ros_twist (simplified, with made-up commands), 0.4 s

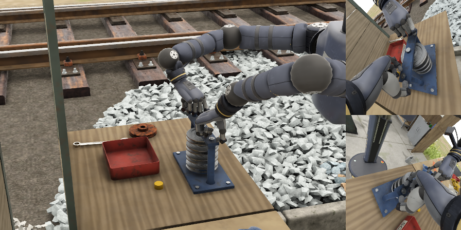R 531 -104 166, 0 1 -100, -71 70 0, 19, tips 17 23 106, 17 71 108, 6 44 74, -10 40 66, -21 40 59. L 497 81 167, -1 0 -100, -70 71 1, 19, tips 17 -23 106, 17 -71 108, 6 -43 74, -10 -40 66, -22 -39 60. Base. Camera 714 1506 929, -6 -90 -42, -100 7 -1

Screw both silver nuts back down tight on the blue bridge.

right_twist: {linear: {x: -0.006, y: 0.001, z: 0.001}, angular: {x: 0.00, y: -0.01, z: 1.65}}
right_gripper: {position: 0.019}
right_thumb: {thumb_x: 0.000, thumb_y: 0.000, thumb_z: 0.000}
right_index: {index_x: 0.000, index_y: 0.000, index_z: 0.000}
right_middle: {middle_x: 0.000, middle_y: 0.000, middle_z: 0.000}
right_ring: {ring_x: 0.000, ring_y: 0.000, ring_z: 0.000}
right_little: {little_x: 0.000, little_y: 0.000, little_z: 0.000}
left_twist: {linear: {x: -0.002, y: 0.005, z: 0.000}, angular: {x: 0.01, y: 0.00, z: 1.65}}
left_gripper: {position: 0.019}
left_thumb: {thumb_x: 0.000, thumb_y: 0.000, thumb_z: 0.000}
left_index: {index_x: 0.000, index_y: 0.000, index_z: 0.000}
left_middle: {middle_x: 0.000, middle_y: 0.000, middle_z: 0.000}
left_ring: {ring_x: 0.000, ring_y: 0.000, ring_z: 0.000}
left_little: {little_x: 0.000, little_y: 0.000, little_z: 0.000}
cmd_vel: {linear: {x: 0.000, y: 0.000}, angular: {z: 0.000}}
